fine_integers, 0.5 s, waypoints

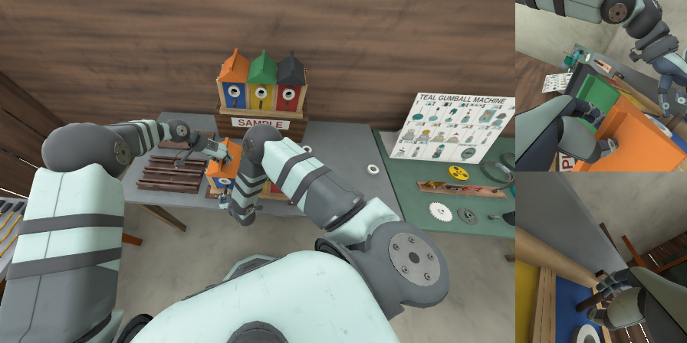R 465 -15 834, 98 -13 -18, -4 69 -72, 29, tips 9 29 104, 18 72 106, 3 71 105, -9 34 55. L 522 -31 978, 17 -9 -98, 44 90 -1, 17, tips 12 -25 104, 19 -56 105, 6 -54 104, -8 -34 52. Base. Camera 115 -24 1519, 50 -19 -85, -35 -94 0
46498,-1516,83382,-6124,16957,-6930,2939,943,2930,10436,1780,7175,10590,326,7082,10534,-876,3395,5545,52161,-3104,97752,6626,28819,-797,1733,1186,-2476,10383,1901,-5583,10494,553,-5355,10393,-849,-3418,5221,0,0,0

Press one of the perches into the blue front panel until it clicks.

44482,-494,83356,-6056,16927,-7025,2934,929,2946,10432,1772,7233,10587,321,7090,10529,-879,3402,5546,52077,-2868,96794,6660,28896,-619,244,1273,-2949,10276,1969,-5317,10475,555,-5375,10455,-849,-3404,5285,14,-9,-1
